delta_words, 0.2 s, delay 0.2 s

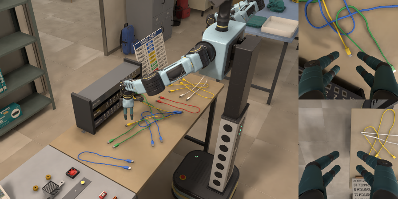R 426 983 1980, 0 100 0, -53 0 -85, 37, tips 19 -27 131, 19 27 131, -19 27 131, -19 -27 131. L -122 1133 1399, 0 100 0, 4 0 -100, 38, tips 18 27 131, 19 -27 131, -19 -28 131, -19 27 131. Base. Camera 1219, 0 59 81, 100 0 0

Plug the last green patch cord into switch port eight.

R right 0 open 1t500500500i500500500m500500500r500500500 L left 64 down 21 near 101 ccw 36 close 1t500500501i500500500m500501500r500501500 B500500500
